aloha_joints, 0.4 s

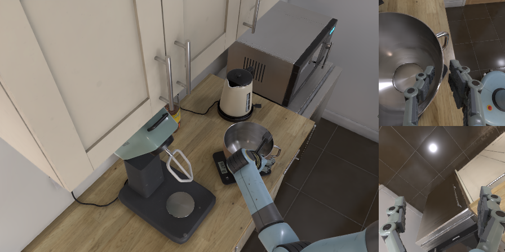R joints 29 0 86 0 -115 0, 515 -241 229, 0 0 -100, 0 100 0, 104. L joints 10 18 79 60 -69 110, 512 237 128, 38 -61 -69, -85 -52 -1, 25. Torso joints 663. Camera -71 633 1093, 63 -13 -76, -21 -98 -1
[0.180, 0.317, 1.373, 1.056, -1.211, 1.912, 0.24, 0.515, 0.000, 1.498, 0.000, -2.011, 0.000, 1.00, 0.663]

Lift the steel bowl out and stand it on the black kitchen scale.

[0.173, 0.319, 1.387, 1.049, -1.209, 1.915, 0.30, 0.514, 0.000, 1.499, 0.000, -2.012, 0.000, 1.00, 0.663]
